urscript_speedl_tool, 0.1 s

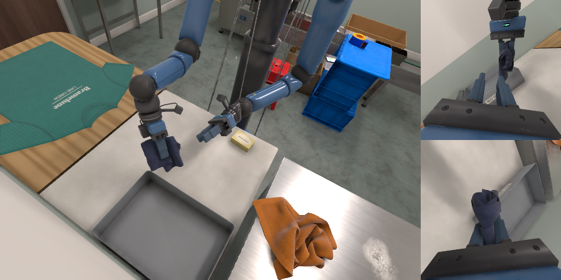R -91 624 397, 26 87 -42, 44 -49 -75, 18. L 45 601 456, -69 2 -72, -50 71 50, 27. Base. Camera 800, 9 80 59, 99 -11 0

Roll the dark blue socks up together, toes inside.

speedl(in_tool([-0.173, -0.105, -0.032, 0.06, -0.50, 0.87]), a=5) # right
rq_move(227) # right
speedl(in_tool([-0.034, -0.077, 0.022, 0.17, -0.19, -1.60]), a=5) # left
rq_move(130) # left
set_base([0.000, 0.000, 0.00])
